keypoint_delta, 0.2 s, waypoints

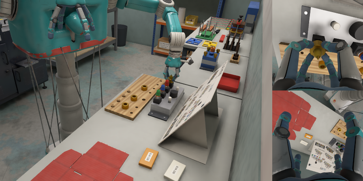R -181 193 676, 0 100 0, 68 0 73, 126, tips 0 -73 123, 72 0 123, 0 72 123, -72 0 123. L 218 529 1069, 0 100 0, 49 0 -87, 27, tips 0 20 123, 20 0 123, 0 -20 123, -21 0 123. Base. Camera 1434, 3 50 87, 100 -6 0

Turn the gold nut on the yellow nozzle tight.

R500500500500500500500500500 L500499501475501507523501492t500485492i478500488m500522489r522500488 B501500500
